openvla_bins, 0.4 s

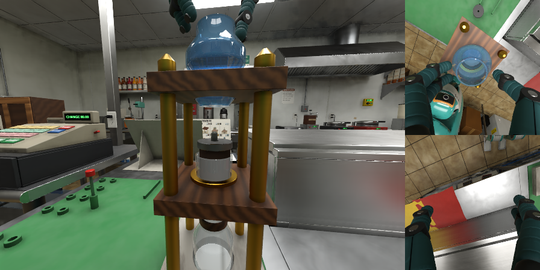R 402 -85 15, 0 99 13, -92 -5 40, 126, tips 0 -75 146, 12 74 147, -12 74 147. L 19 -156 188, 0 99 13, 92 -5 39, 66, tips 0 42 146, 12 -41 146, -12 -41 147. Base. Head 24 7. Camera 278, 0 -99 -13

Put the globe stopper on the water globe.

128 128 128 128 128 128 255 128 128 128 128 128 128 128 128 128 123 118 147 129 144 131 149 128 130 128 128 127 128 128 127 128 128 128 128 128 128
